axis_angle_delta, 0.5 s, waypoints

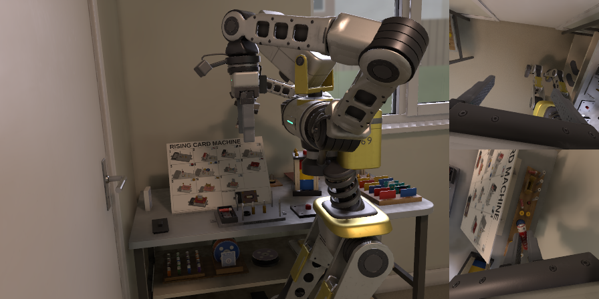R 209 -608 1078, 31 -20 -93, 56 -75 35, 13. L 269 302 1179, 0 0 -100, 0 -100 0, 110. Base. Camera 338 1072 1293, -3 -98 -19, -100 4 -6

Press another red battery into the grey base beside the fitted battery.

right position: 4.2 14.6 -0.1; rotation: -0.07 0.14 0.99 42.5; gripper: 0.0
left position: 0.0 0.0 0.0
base: 0.0 0.0 0.0
